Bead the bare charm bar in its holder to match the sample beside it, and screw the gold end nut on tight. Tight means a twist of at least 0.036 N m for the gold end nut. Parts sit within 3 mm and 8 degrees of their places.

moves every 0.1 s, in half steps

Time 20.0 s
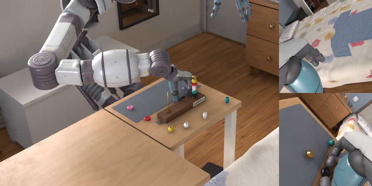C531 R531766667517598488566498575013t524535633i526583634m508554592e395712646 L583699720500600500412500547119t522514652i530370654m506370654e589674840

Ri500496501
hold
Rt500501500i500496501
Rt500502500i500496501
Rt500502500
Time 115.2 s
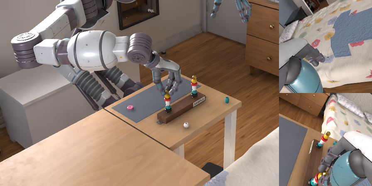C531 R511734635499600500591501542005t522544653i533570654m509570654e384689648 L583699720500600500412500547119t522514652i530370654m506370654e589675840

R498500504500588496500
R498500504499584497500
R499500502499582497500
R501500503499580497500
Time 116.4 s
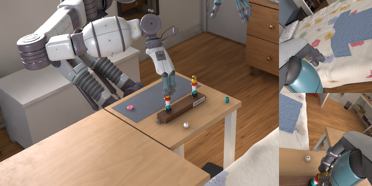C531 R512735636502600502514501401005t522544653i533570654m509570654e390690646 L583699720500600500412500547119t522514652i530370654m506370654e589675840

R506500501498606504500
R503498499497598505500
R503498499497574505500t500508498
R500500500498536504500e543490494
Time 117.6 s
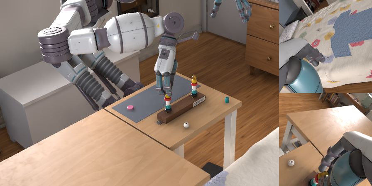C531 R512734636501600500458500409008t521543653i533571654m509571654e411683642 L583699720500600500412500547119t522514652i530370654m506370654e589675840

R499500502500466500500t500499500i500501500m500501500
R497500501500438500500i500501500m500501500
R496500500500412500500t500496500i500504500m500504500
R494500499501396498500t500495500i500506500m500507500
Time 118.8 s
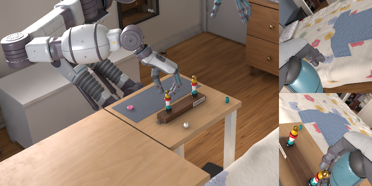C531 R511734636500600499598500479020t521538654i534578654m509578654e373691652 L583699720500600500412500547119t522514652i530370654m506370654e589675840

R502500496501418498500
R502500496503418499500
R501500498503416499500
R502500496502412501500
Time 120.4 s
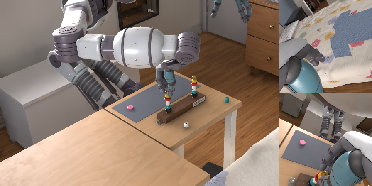C531 R512734635501600500450500587008t521544654i534573654m509573655e424683642 L583699720500600500412500547119t522514652i530370654m506370654e589675840

Rt500501500i500496501m501500500
R500500500500508500500t500503499i499500500m500499499
R500500500500520500500t500507497i499499499m500497498
R498500499500542500500t501510497i499498498m499495498
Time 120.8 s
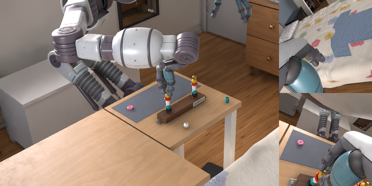C531 R513734635500600500458500591007t521546653i533573655m509573655e423683642 L583699720500600500412500547119t522514652i530370654m506370654e590675840

R498500499500570500500t501507498m500496499
R496500500501594498500m500496498e417508503
R494500499501608498500t501507498i500496499m500496498
R494500499502612496500t501508498
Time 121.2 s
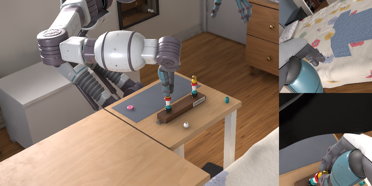C531 R512734635499600499522501598006t522546653i534573654m509572654e410685642 L583699720500600500412500547119t522514652i530370654m506370654e589675840

R495502502504614497500t500509497m500495498
R497500501502612496500
R496500503502608496500
R496500503502602496500
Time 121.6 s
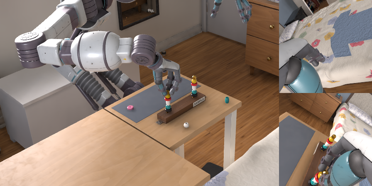C531 R511735635499600500583501556005t522547653i534572654m509572654e388688646 L583699720500600500412500547119t522514652i530370654m506370654e589675840

R498500504502594496500
R499500502499588497500
R499500502499584497500
R500500504499582497500
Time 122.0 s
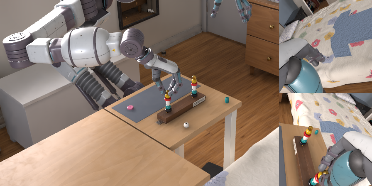C531 R511735635499600501600501498005t522547653i534572654m509572654e375690651 L583699720500600500412500547119t522514652i530370654m506370654e589675840

R500500504499582497500
R501500503498582499500
R501500503500582500500
R503500504500584500500
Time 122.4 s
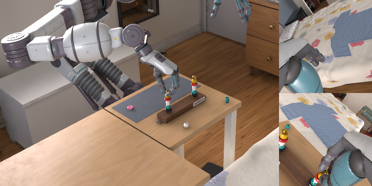C531 R511735636500600501583501445005t522547653i534572654m509572654e373690652 L583699720500600500412500547119t522514652i530370654m506370654e589675840

R504500502498590499500
R504500502497596501500
R504500502499602502500
R504500502498608504500
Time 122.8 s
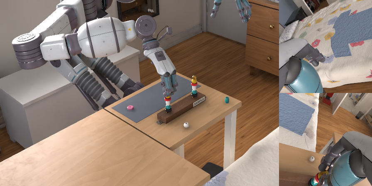C531 R512734636502600501531501405005t522547653i534572654m509572654e385690647 L583699720500600500412500547119t522514652i530370654m506370654e589675840

R504500500498610504500e622454472 Le502500501
R506500501498606504500
R503498499498596504500
R503498499498572504500
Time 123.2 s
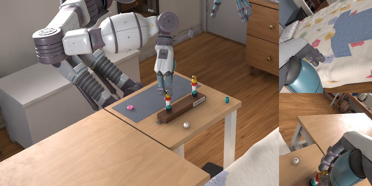C531 R513734636502600500466501406005t521547653i534572654m509572654e406684643 L583699720500600500412500547119t522514652i530370654m506370654e589674840

R501502498500534504500t501508498
R498498499501514503500
hold
R500500500499500502500
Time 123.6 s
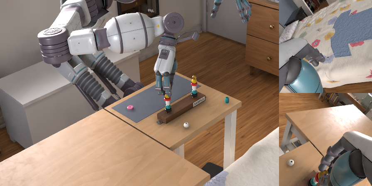C531 R512734636501600501457501410005t521547653i534572654m509572654e411683642 L583699720500600500412500547119t522514652i530370654m506370654e589675840

hold
Rt501506499m499496499
Rt501505499i499497499m499497499
hold
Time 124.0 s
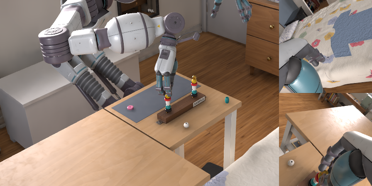C531 R512734636500600500457500410005t522546654i534572654m508572655e411683642 L583699720500600500412500547119t522514652i530370654m506370654e589675840

Rt501503499i499498499m500498499
Rt500501500i500499500m501500500
R500500500500494500500t500499500i500501500m501501500
R499500502500480500500m500501500e479496503 Le500498500
R497500501500458500500t500499500i500501500m500501500
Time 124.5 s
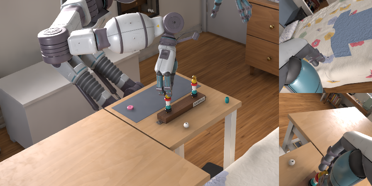C531 R513735636500600500462500407008t522545654i534574655m509573655e410683642 L583699720500600500412500547119t522514652i530370654m506370654e589675840

R496500500501430498500i500501500m500502500
R496500500501406498500t500496500i500505500m500505500
R494500499499392497500t500492499i500506500m500506500
R496500500499390497500t500494500i500504500m500504500
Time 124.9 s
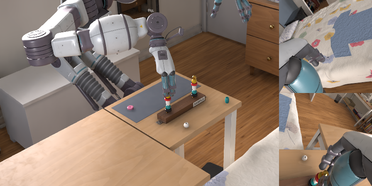C531 R512735636499600500520501402016t521541654i534578655m509578655e392687645 L583699720500600500412500547119t522514652i530370654m506370654e589674840

R496500498499396497500t500497500i500501500m500501500
R497498496502400496500i500498500m500499500
R497498496502408496500
R497498496502412496500
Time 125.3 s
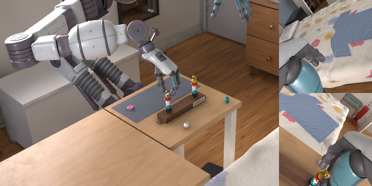C531 R511735636499600500578501438020t521538654i534578655m509578655e376690650 L583699720500600500412500547119t522514652i530370654m506370654e589674840

R499500497502416496500
R500500496502418496500
R500500496502420496500
R500498496501420498500
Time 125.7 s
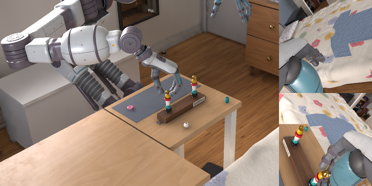C531 R511735636500600499600500490020t521538654i534578655m509578655e373691652 L583699720500600500412500547119t522514652i530370654m506370654e589674840

R502500496503418499500
R502500496502416501500e551488480 Le502500501
R502500496502408501500
R504498497500402500500e584478473 Le502500501
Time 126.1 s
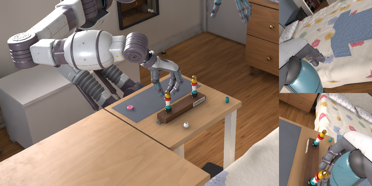C531 R511734635501600499588500547020t521538654i534577655m509578655e382689648 L583699720500600500412500547119t522514652i530370654m506370654e589674840

R504500500502396501500
R505498498501390503500e613478472
R504500500501386503500
R504498500499386502500e620478482
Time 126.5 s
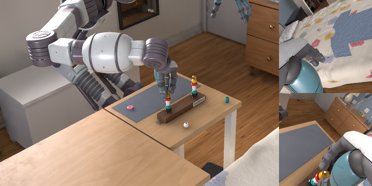C531 R512735635502600500533500595019t521538654i534577655m509578655e402686643 L583699720500600500412500547119t522514652i530370654m506370654e589675840

R504498500499390502500
R504498502498394504500t500502500i500499500m500499500
R504498502498414504500t500505500i500496500m500495500
R504500502498440504500t500506500i500495500m500494500e555488500
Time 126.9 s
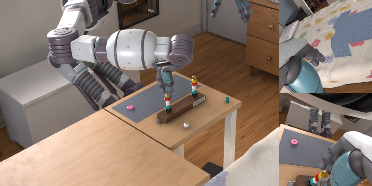C531 R512735635502600501463500593016t521540654i534576655m509577655e421684642 L583699720500600500412500547119t522514652i530370654m506370654e589675840

R502500501498468504500t500506500i500495500m500494500
Rt500506500i500495500m500494500
Rt500501500i500494500m500499500
Rt500504498i499498499m500498498
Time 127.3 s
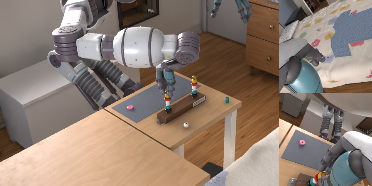C531 R512734635501600500451500587007t522544654i535571655m509571656e424682642 L583699720500600500412500547119t522514652i530370654m506370654e589675840

R501500498500510500500t500509497i499498499m500496498
R498500499500524500500t501512496i499498498m500495497
R496500498500552500500t501509497m500496498
R496500498500578500500i499496498m499495498
